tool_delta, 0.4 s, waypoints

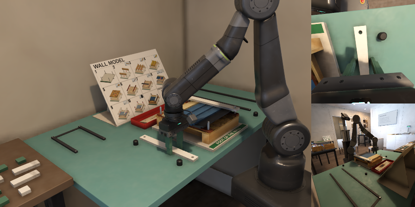R 42 532 919, -1 100 0, -70 -1 -72, 46. Base. Camera 534, -2 36 93, 100 5 0

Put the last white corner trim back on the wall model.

R500500497500500500454 B500500500
